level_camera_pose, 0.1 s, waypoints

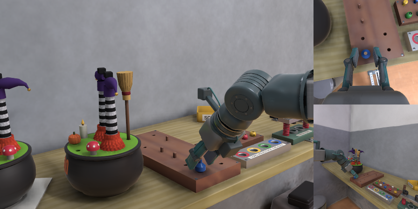R 89 313 736, -30 76 57, 88 0 47, 37. Camera 1152, -1 24 97, 100 3 0
R522578434470576557588500547037

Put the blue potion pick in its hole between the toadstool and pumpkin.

R522580435470576558588500547037
